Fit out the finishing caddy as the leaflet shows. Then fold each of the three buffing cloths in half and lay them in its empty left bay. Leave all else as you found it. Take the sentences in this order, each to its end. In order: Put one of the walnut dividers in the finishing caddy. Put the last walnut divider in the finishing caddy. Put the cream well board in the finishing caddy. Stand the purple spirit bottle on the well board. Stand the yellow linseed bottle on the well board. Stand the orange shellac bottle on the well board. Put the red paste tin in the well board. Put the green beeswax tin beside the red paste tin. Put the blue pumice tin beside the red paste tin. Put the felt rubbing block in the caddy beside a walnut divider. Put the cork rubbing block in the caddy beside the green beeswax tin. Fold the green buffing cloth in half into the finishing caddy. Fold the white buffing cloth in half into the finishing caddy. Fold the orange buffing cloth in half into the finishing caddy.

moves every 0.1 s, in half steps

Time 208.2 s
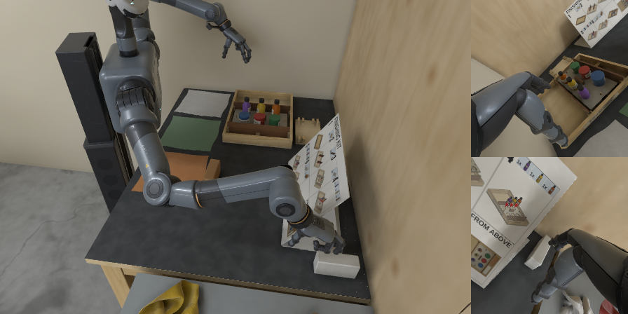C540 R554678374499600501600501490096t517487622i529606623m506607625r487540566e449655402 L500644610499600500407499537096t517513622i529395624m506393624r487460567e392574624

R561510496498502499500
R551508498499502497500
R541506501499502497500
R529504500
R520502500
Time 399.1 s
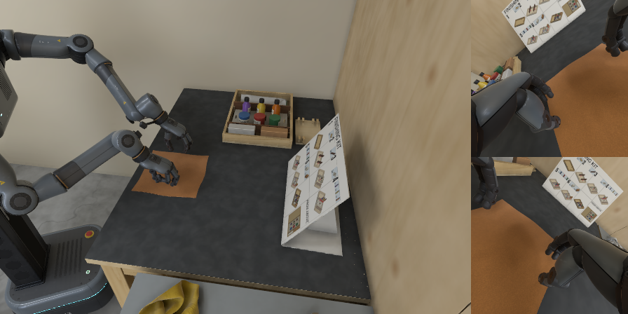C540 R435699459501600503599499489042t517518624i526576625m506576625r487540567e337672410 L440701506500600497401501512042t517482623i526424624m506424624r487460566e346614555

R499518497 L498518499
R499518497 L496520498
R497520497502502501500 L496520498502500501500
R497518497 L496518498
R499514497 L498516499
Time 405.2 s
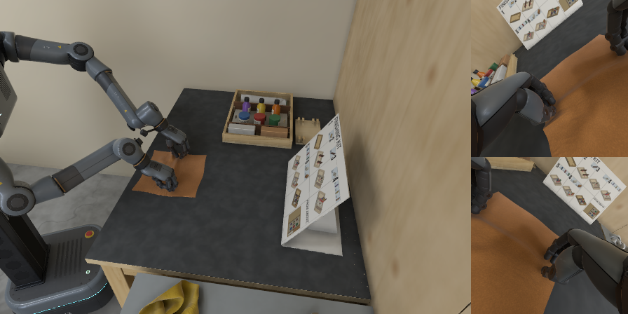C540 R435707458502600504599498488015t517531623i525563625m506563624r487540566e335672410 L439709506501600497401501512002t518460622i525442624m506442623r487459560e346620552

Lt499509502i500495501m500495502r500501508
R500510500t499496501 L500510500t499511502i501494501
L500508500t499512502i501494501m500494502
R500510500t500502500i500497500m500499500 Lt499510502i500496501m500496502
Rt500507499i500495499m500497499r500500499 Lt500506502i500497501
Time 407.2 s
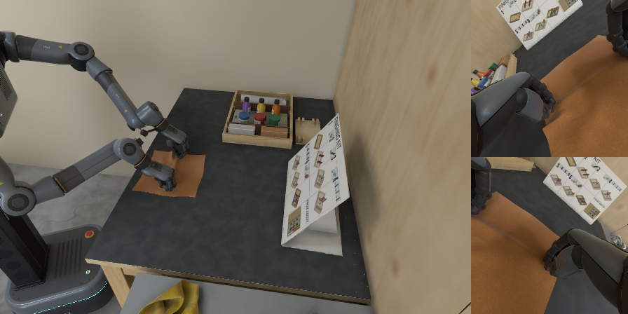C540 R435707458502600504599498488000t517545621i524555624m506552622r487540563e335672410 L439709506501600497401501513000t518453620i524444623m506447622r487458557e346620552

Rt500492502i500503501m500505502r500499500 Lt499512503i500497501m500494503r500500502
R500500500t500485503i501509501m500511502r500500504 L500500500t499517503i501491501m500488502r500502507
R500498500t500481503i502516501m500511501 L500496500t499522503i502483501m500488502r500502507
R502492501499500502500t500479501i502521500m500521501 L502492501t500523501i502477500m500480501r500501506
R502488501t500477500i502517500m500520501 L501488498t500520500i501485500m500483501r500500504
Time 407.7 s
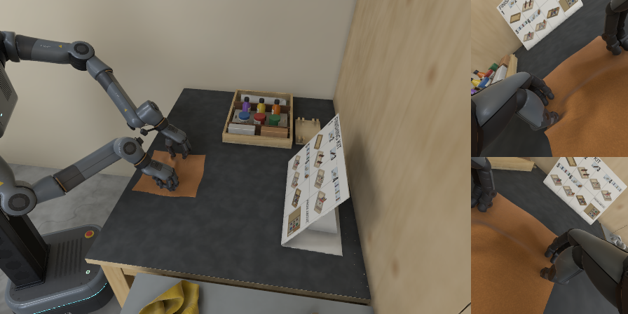C540 R435706458501600503599499488030t517524624i526573624m506569624r487540567e335672410 L439708506501600497401501513034t517478623i526425624m506430624r487460564e346620553

R500488500499500502500t500486499i501509500m500514500 L500486500501500503500t500511500i501494500m500488500r500500503
R498490499t500495500i500502500m500505500 L499486502t500504500m500496500
R500490500 L500488500
R500492500 L500492500t500499500
L500496500
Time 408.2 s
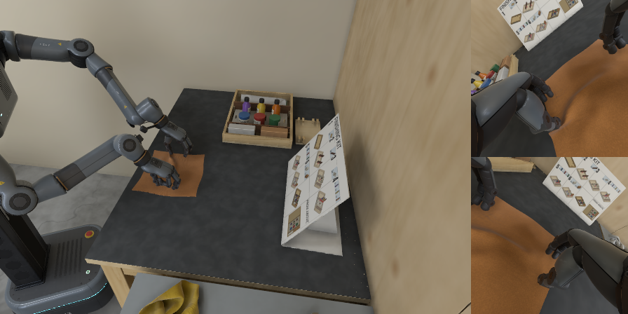C540 R435703458501600503599500488046t517515624i526577624m506578625r487540567e336672410 L439705506499600498401500512046t517485623i526422624m506422624r487460567e346617553

L500498500
R500500500
hold
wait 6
R498504499 L498504499
R496506498499500502500 L496508500
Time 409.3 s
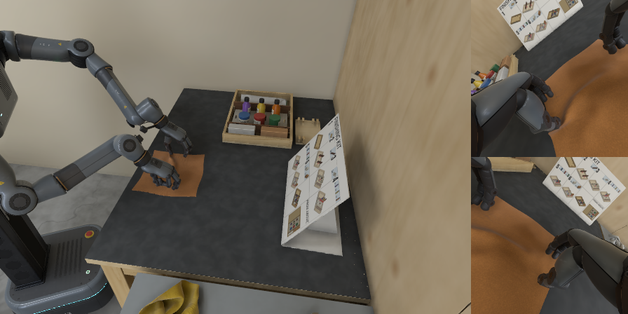C540 R435704458501600503599500488046t517515624i526577624m506578625r487540567e336672410 L439706506499600497401500513046t517484623i526422624m506422624r487460567e346617553

R496510500 L496510500
R496510500 L496510500
R496508500 L496508500
R496506498 L496506500
R498504499 L498504499
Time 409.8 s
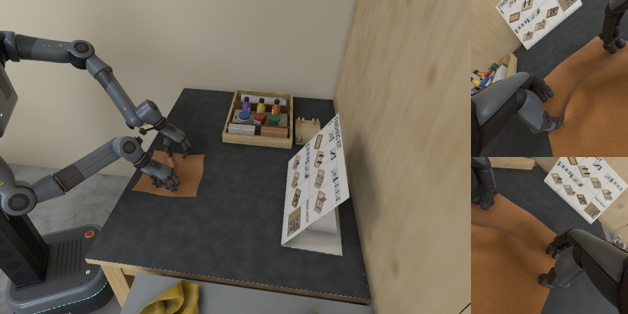C540 R434706458500600503599500488046t517515624i526577624m506578625r487540567e335672410 L438708506499600497401500512045t517484623i526422624m506422624r487460567e346619554

hold
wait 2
R500502500 L500502500
R500506500 L500504500
R500508500 L500506500
R498510499 L499508502
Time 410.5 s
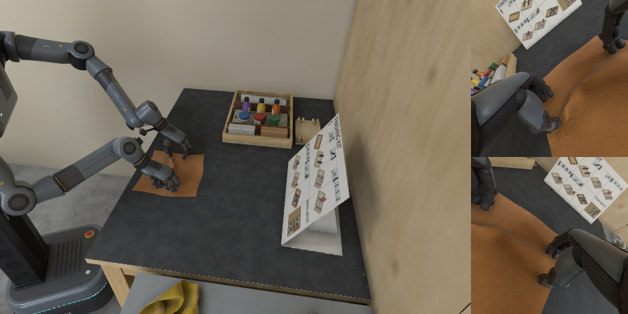C540 R434706458500600503599500488046t517515624i526577624m506578624r487540567e335672410 L438708505499600497401500512045t517484623i526422624m506422624r487460567e346619553

R497512501 L499508502t500500501
L500510500
R500512500
Rm500499501
L502512501
Rt499500500m500499501
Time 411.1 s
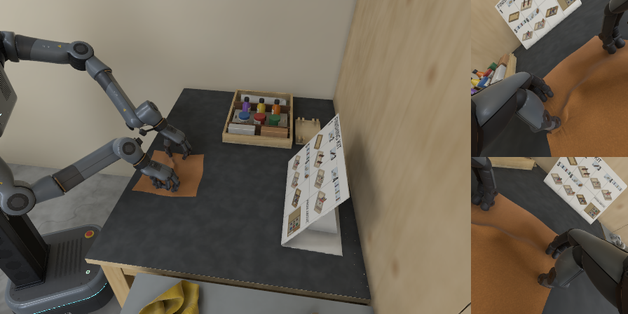C540 R434707458501600503599499488046t517516624i526577624m506578624r487540567e335672410 L438709505499600498401499513045t517484624i526422624m506422624r487460567e346620553

hold
Rm500499501
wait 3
Rt499501499 Lt500501499
hold
R498514499
Rt501503500i500499500m500499500 L499510502
Rt501510499i500495499m500495499r500500498
Rt502517498i499492499m500492499r500500497 Lt500500501m500500501
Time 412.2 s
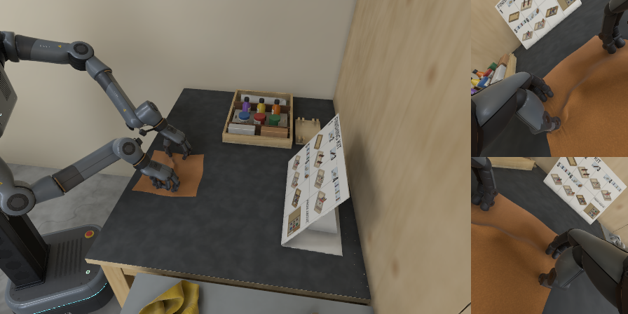C540 R434707458502600503599499488044t516517623i526577624m506578624r487540567e335672410 L438709505499600498401500513045t517484623i526422624m506422624r487460567e346620553

Rt502519497i499491499m500490498
Rt502520496i499491499m500487498r500500497
R497512501t501511497m500488498r500500497
Rt500505499i500494499m500491499
R497512501t499498501i500496500m500497500r500500497
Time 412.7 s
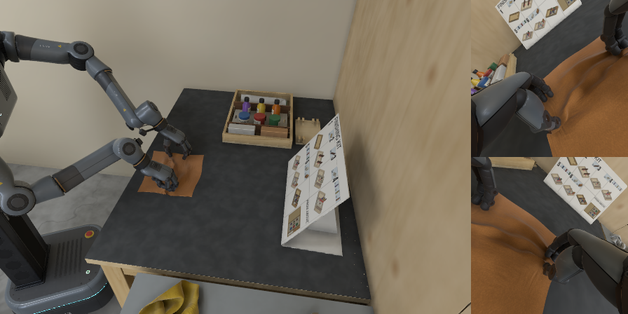C540 R434707458501600503599499488011t519539619i525568623m506565622r487540561e335672410 L438709505499600498401500513045t517484624i526422624m506422625r487460567e346620553

Rt499495502m500499501
Rt499494502m500500501r500501497
R498514499t499497501
Rt500498501i500497500m500500501r500501498 Lt500501500
Rt500504499i500495499m500498500r500501499
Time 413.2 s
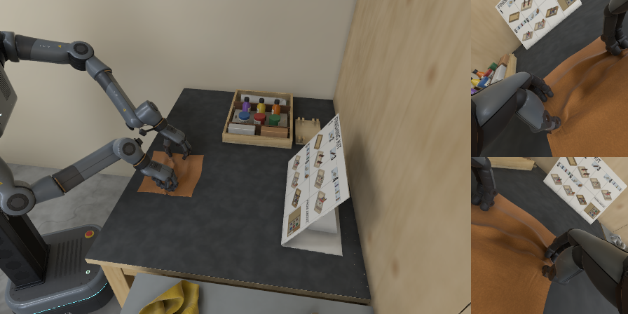C540 R434707458502600503599499488015t517534622i525567624m506564623r487541558e335672410 L438709505500600497401500513045t517484624i526422624m506422625r487460567e346620553

Rt501510498i499492499m500495499
Rt502517494i499488497m500491497r500501500
Rt502517494i499487497m500491497
Rt501514494i499487497m500491497r500501499
hold
Rt501511495i499487496m500492497
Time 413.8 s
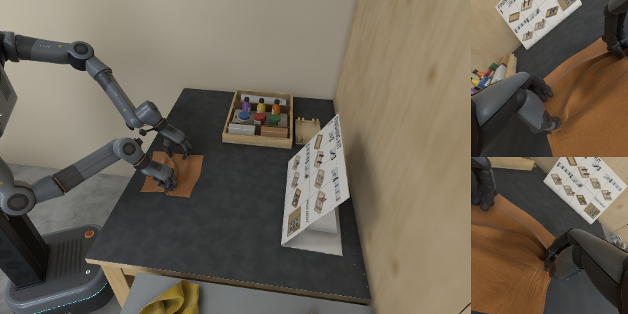C540 R435707458502600503599499488000t519545619i525563624m506558622r486543557e335672410 L438709505500600497401500513045t517484624i526422624m506422625r487460567e346620553

Rt501513495i499486496m500491497
R496514500
Ri499486496
R496514498t501514494i499485495m500490496 Lm500500499
Ri499484495
Rm500489496
Rt502515493
R496514498m500489495 Lm500500501
Rt502516493
Ri499484495 Lt500502501
hold
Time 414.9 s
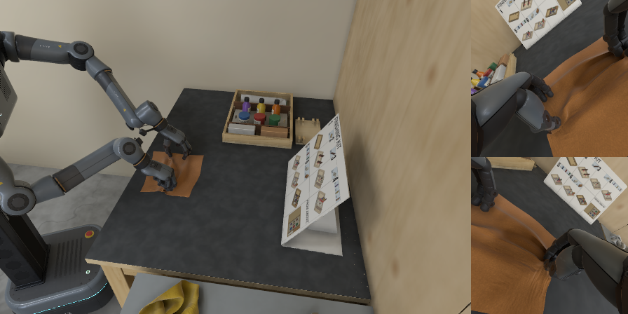C540 R435707458501600503599499489000t518545620i525561625m506557623r486543556e335672410 L438709505499600497401500513045t517484624i526422624m506423625r487460567e346620553

Rt502517492i499484494m500489495
Ri499484494m500489495
Lt500502500
R500504500499500502500t501515494i499486495m500490496r500500501
R498508499t500503499i499493497m500497498r500498504
R496510498t499489502i500501499m500506500r500500506 Lt500502500
R496510498t498484503i500504500m500508501r500498508 Lm500499500
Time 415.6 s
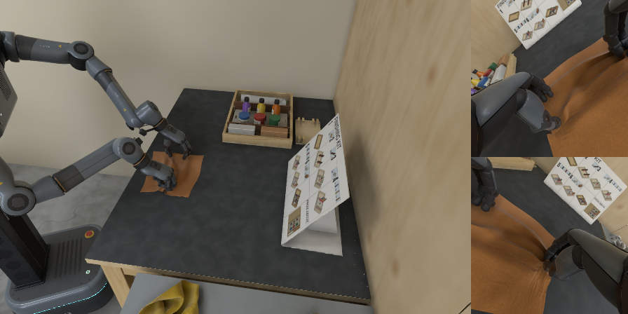C540 R434707458501600503599499489004t518540621i525562624m506559623r487542561e335672410 L438709505499600498401500513045t517484624i526422624m506423625r487460567e346620553

Rt498482504i500504500m500509502r500498507
Rt499487502i500504500m500505501r500499504 Lt500502500
R501508498t500493501i500504500m500504501r500500502
Rt499493501i500503500m500504501
hold
R501508498499500502500i500502501
Rm500504502
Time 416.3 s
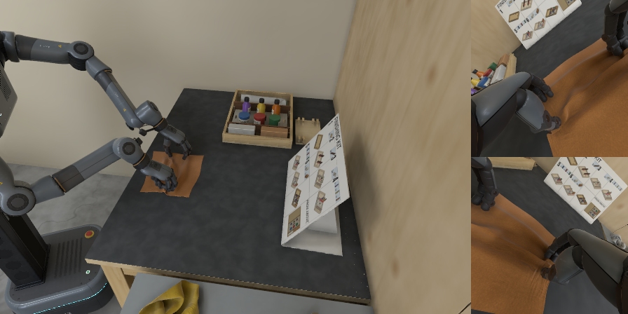C540 R434707458501600503599499489019t517529623i525566624m506564624r487541567e335672410 L438709505499600498401500513045t517484624i526422624m506423624r487460567e346620553

R501504498t500501500m500501500r500500499 L500508500
R500496500t500507498i500498499m500498499r500500497 L500504500
R503486499t501509498m500497499 L502498501
R503472499t500498501i500499500m500500501r500500501 L500490500
R507470499499500502500t500495501i500502501m500502501 L500482500
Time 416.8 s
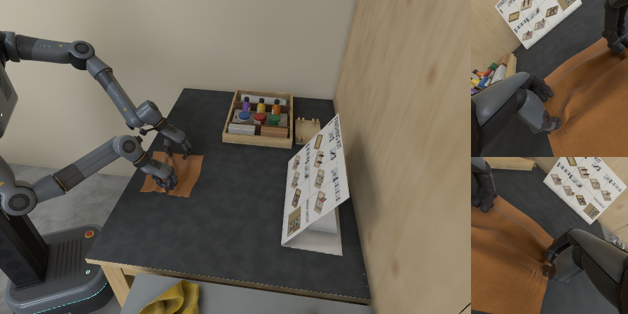C540 R434705458500600503599500488012t517535622i525564624m506563623r487541564e335672410 L438708505499600498401499513046t517485624i526422624m506422625r487460567e346619554

R515476500t500502500i500498500m500499500r500500501 L499476502t500499500
R525486498t500501500i500499500m500498500r500500501 L502478501t500494500i500505500m500506500
R532494497t500504499i500498499m500498499 L507484499500498500500t500488500i499510500m500511500
R537500496t501511497i500494498m500495498r500500498 L514488498t500488500i499511500m500512500
R538500497t500499500i500501500m500500501r500499500 L517492497t500489500i499511500m500510500
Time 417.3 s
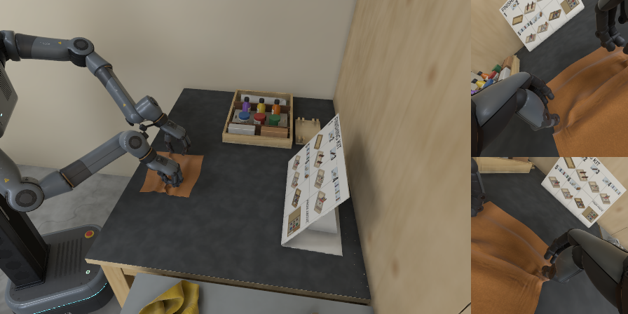C540 R441700458499600502599501488010t517535622i525562624m506561623r487541566e342670412 L439703505499600498401500512028t517476624i526431624m506432625r487460567e346616554

R537500496t500505499i500498500m500497500r500500499 L519498495t500496500i500504500m500505500
R537500496t501509497i500496499m500495498r500500497 L521502496t500497500i500504500m500503500
R537500496t499495502i500501501m500501501r500500501 L517506497t500498499i500501500
R537500496i500502501 L512512499t501491497i500505499m500505498r500500498
R529506498 L506516501t500498500i500501500m500501500r500501500
